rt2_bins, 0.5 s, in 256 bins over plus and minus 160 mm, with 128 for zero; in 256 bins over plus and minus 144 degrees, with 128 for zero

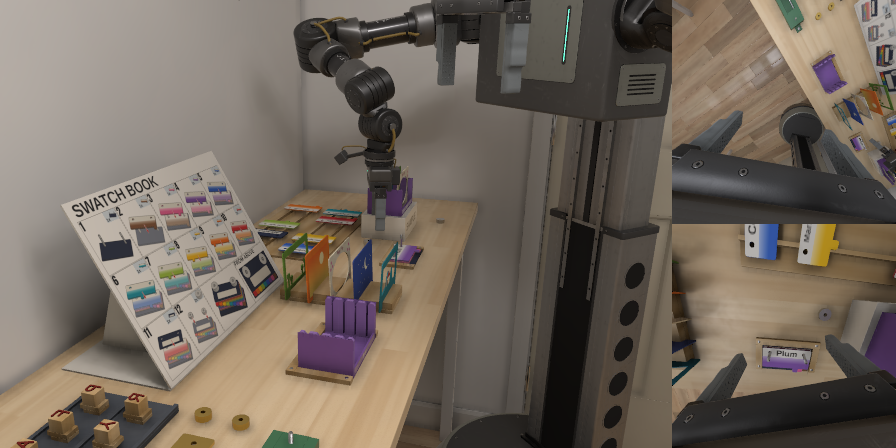R 364 -196 95, 0 0 -100, -43 -90 0, 110. L 551 350 439, 0 0 -100, 0 -100 0, 110. Base. Camera 1027 947 494, -42 -86 -30, -90 44 0

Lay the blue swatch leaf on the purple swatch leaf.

0 173 103 127 128 128 146 1 128 128 128 128 128 128 0 128 128 128
